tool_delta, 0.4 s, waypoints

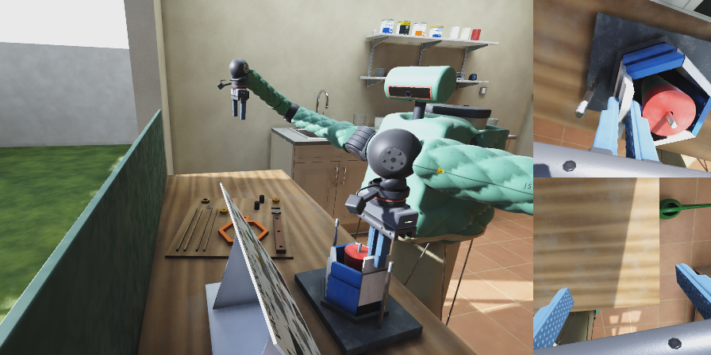R -125 169 1402, 0 100 0, -38 0 92, 110. L 224 324 487, 1 100 0, -33 0 94, 9. Camera 1344, 1 32 95, 100 -3 0

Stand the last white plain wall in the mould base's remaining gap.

R500500500500500500500 L500502523500500500491
